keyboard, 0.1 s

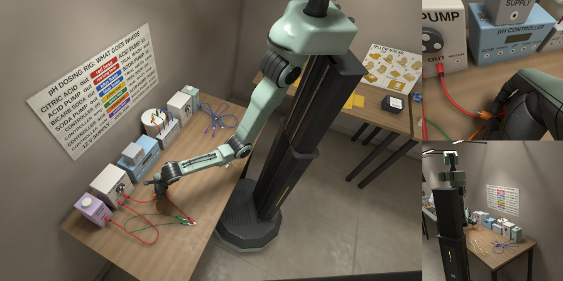R -231 1051 485, -17 90 -40, -31 34 89, 0, tips 22 43 129, 25 67 131, 8 54 76, -13 52 68. Base. Camera 1976, 2 78 62, 100 -3 0

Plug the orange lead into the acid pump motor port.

> a11 s1 k1 e9
